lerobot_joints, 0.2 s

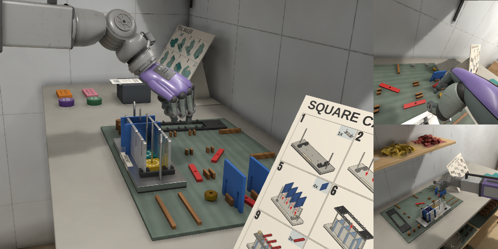R joints -7 85 103 -32 -55 78, 755 26 956, 26 15 -96, 60 -80 3, 6, tips 15 30 122, 16 65 122, 6 37 86, -8 31 78, -18 32 70. Torso joints 690. Base. Camera 373 -748 1229, 43 84 -32, 90 -44 4
{"j1.pos": -7.4, "j2.pos": 85.1, "j3.pos": 102.7, "j4.pos": -31.8, "j5.pos": -55.0, "j6.pos": 77.9, "grip.pos": 6, "thumb_x.pos": 14.9, "thumb_y.pos": 29.8, "thumb_z.pos": 122.1, "index_x.pos": 15.6, "index_y.pos": 64.9, "index_z.pos": 122.4, "middle_x.pos": 6.0, "middle_y.pos": 36.8, "middle_z.pos": 86.4, "ring_x.pos": -8.4, "ring_y.pos": 31.2, "ring_z.pos": 78.2, "little_x.pos": -18.4, "little_y.pos": 31.9, "little_z.pos": 70.4, "t1.pos": 690.4, "forward.pos": 0.0, "left.pos": 0.0, "turn_left.pos": 0.0}

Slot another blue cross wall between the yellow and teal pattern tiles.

{"j1.pos": -2.3, "j2.pos": 84.6, "j3.pos": 102.5, "j4.pos": -23.3, "j5.pos": -48.1, "j6.pos": 62.2, "grip.pos": 7, "thumb_x.pos": 15.1, "thumb_y.pos": 29.8, "thumb_z.pos": 122.1, "index_x.pos": 15.5, "index_y.pos": 65.6, "index_z.pos": 122.4, "middle_x.pos": 6.0, "middle_y.pos": 36.9, "middle_z.pos": 86.0, "ring_x.pos": -8.4, "ring_y.pos": 31.2, "ring_z.pos": 77.9, "little_x.pos": -18.1, "little_y.pos": 32.2, "little_z.pos": 70.3, "t1.pos": 690.4, "forward.pos": -0.1, "left.pos": 0.0, "turn_left.pos": 0.0}
